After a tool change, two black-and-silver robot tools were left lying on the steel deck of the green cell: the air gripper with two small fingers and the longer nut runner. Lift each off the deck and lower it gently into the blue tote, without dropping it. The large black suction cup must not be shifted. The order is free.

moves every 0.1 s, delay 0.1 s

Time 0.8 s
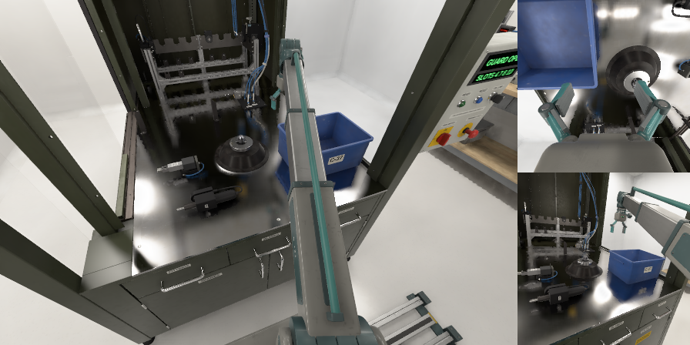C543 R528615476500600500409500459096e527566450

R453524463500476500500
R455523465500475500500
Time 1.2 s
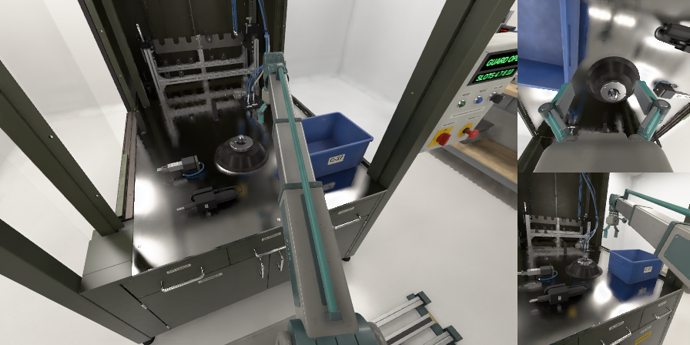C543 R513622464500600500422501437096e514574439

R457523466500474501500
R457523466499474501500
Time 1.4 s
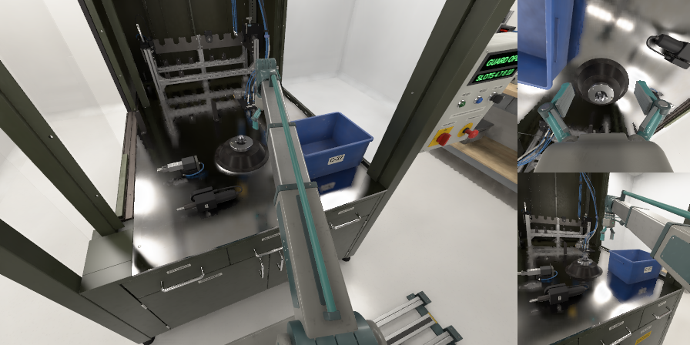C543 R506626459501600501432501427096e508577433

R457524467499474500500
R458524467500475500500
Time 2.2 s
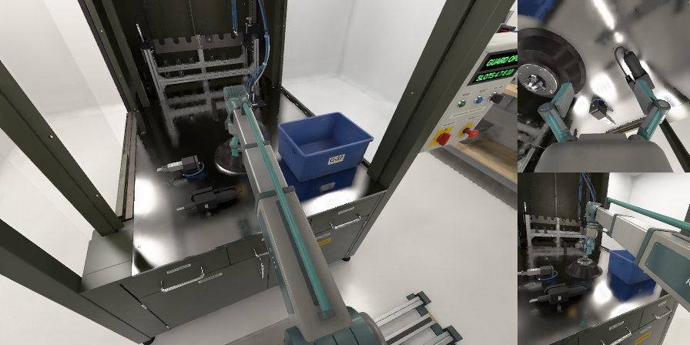C543 R479642438501600500483501402096e485592413

R460530469499475501500
R460531469500475500500
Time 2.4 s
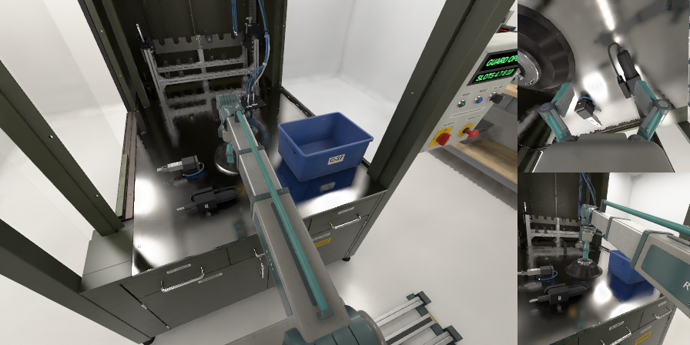C543 R473647433500600500497500400096e480596408

R460533469500474500500
R460537468500475500500
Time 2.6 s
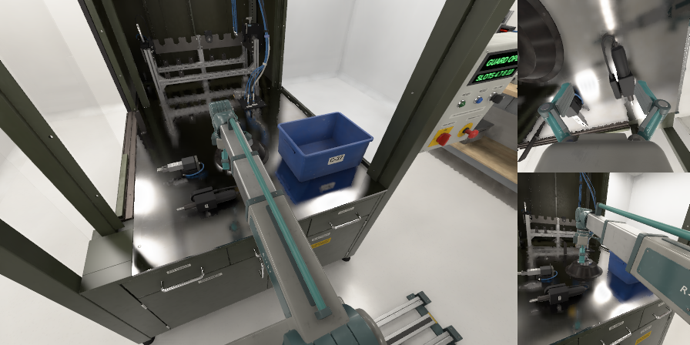C543 R466652428500600500511500401096e474600404

R459542468500477500500
R460546469500482500500
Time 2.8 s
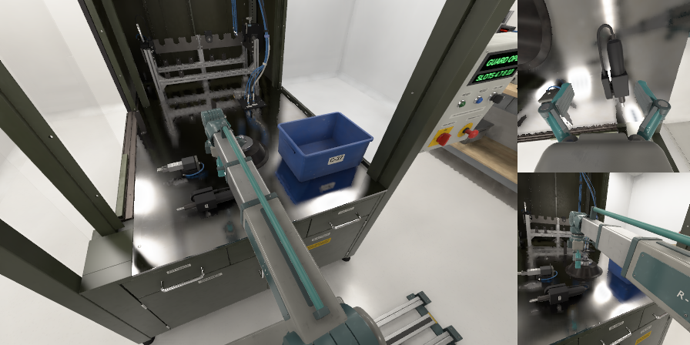C543 R458660421500600500528500404096e469606399

R463549471500487500500
R471545476500492501500
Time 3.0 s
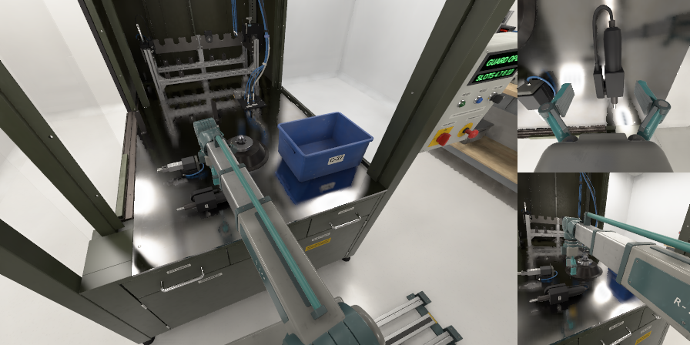C543 R453665418501600500535500406096e464612395

R479539483
R487527490
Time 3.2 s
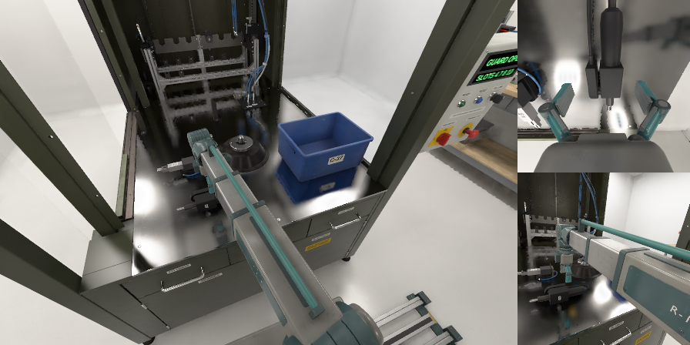C543 R448674413500600500539500408096e460619391

hold
hold
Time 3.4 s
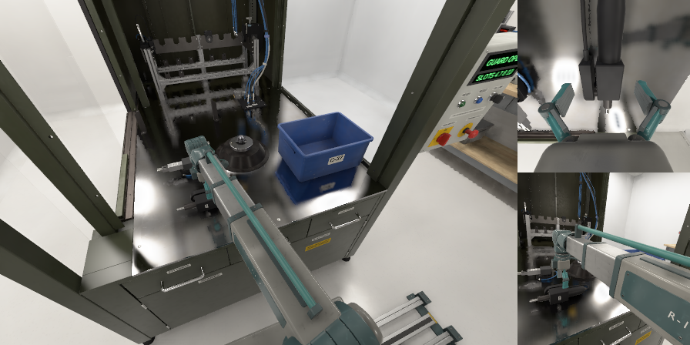C543 R446678412500600501539501408096e459621391

hold
hold
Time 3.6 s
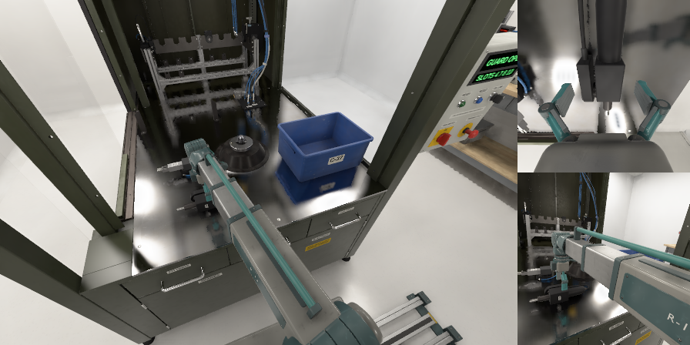C543 R446678412500600500539501408096e459622390

R498504502500502500500
R497509505500503500500
R497518505500503500500
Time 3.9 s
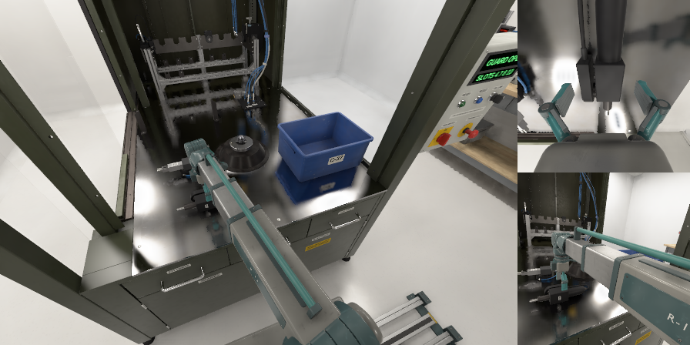C543 R446679412500600500538501407096e459623391

R498526504
R499531501
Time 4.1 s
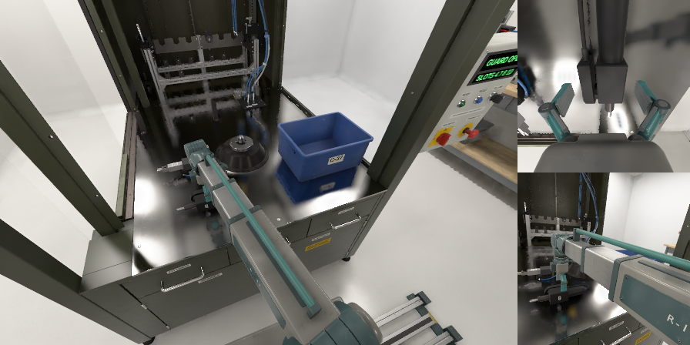C543 R445681413500600500537500407096e459625392

R500532500
R500527500
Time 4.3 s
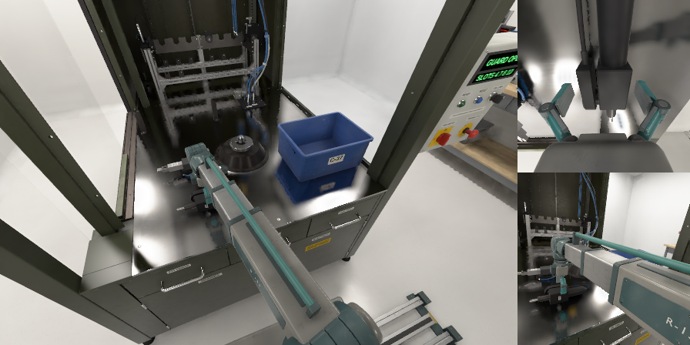C543 R445686413500600500537500407096e458630392

R500521500
R500512500
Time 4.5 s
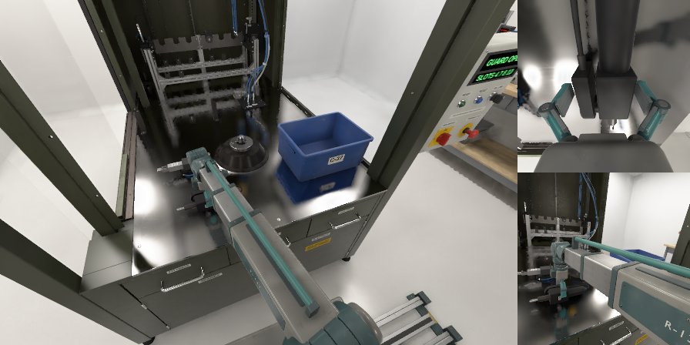C543 R445692413500600500537500407096e458633392

hold
hold
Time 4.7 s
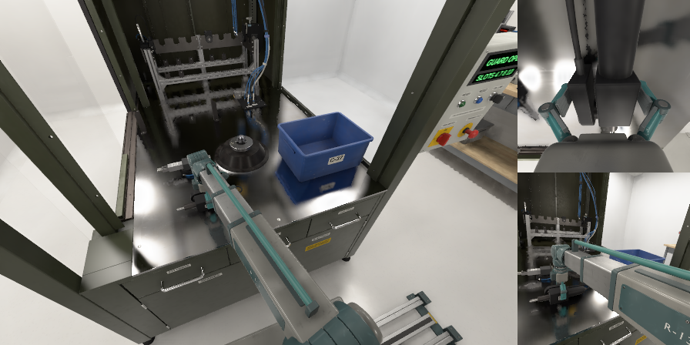C543 R445693413500600500537501407096e458635392

R500500500500500500473
hold
R500500500
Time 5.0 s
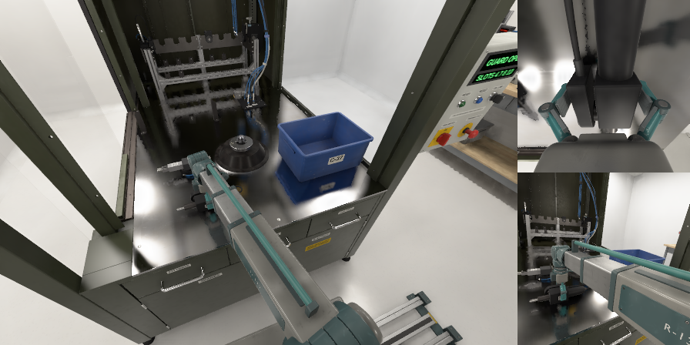C543 R445693413500600500537501407096e458635392

hold
hold
hold
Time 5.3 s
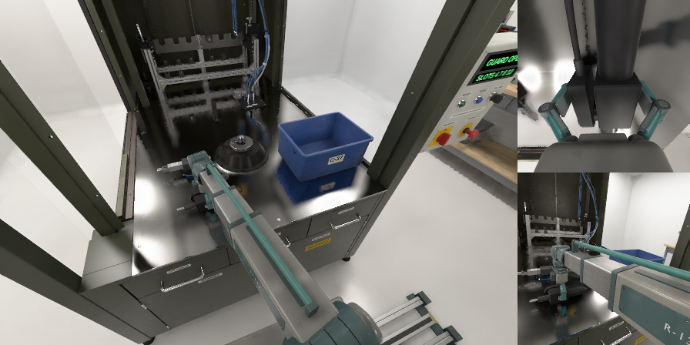C543 R445693413500600500537501407092e458635392

hold
hold
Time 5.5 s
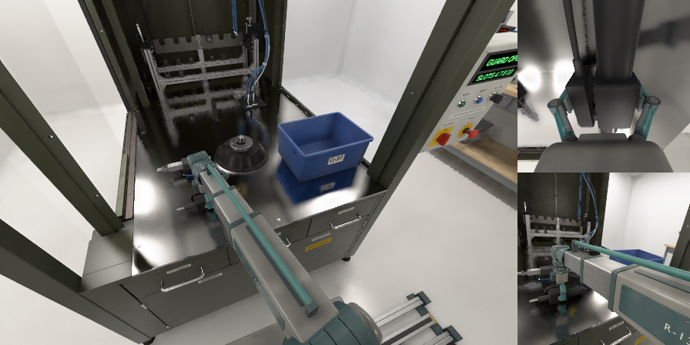C543 R445693413500600500537500407082e458635392

hold
hold
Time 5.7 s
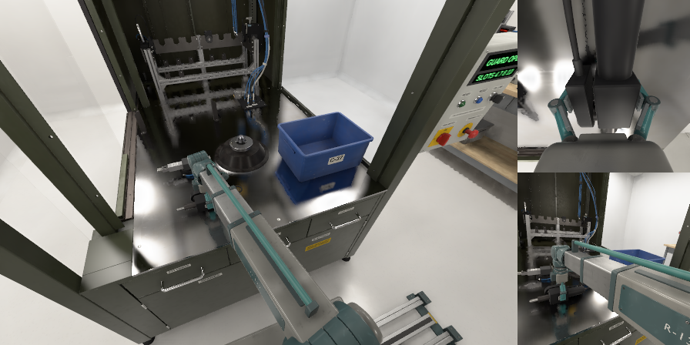C543 R445693413500600500537500407082e458635392

R500492500
R500482501
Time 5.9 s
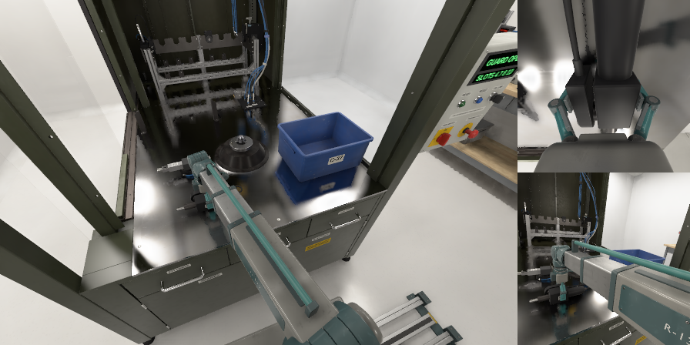C543 R445693413500600500537500407082e458634392

R503465501
R507450503
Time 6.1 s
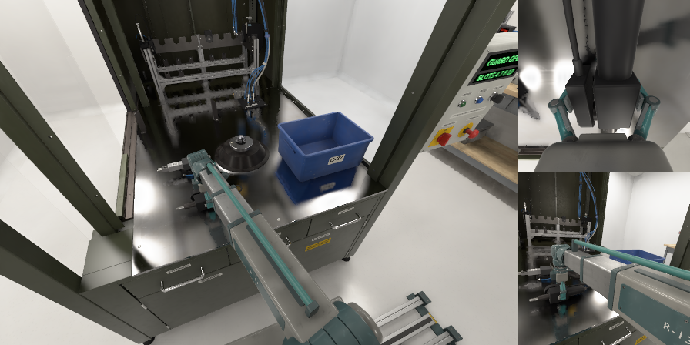C543 R446687413500600500537501407082e459631392

R516438507
R526435512
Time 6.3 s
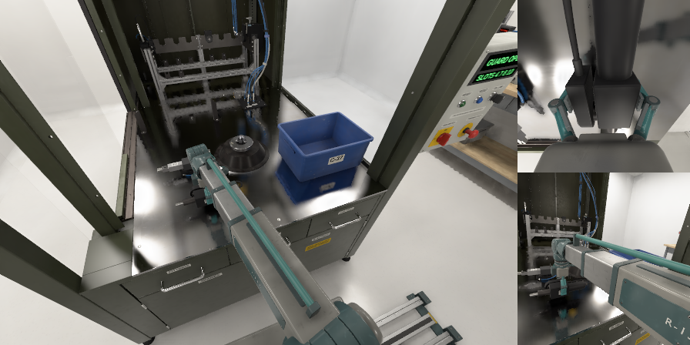C543 R447681414499600501537501407082e460624392

R537437517
R544443521
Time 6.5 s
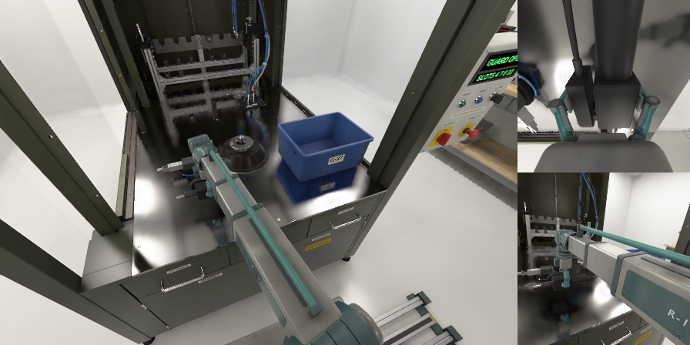C543 R452670416499600501537501407082e465615394

R549449524
R553454526
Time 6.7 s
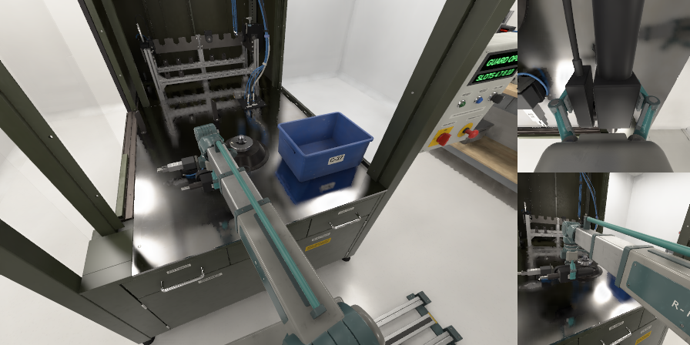C543 R462660421499600500537501407082e471608398

R556458527
R559462528
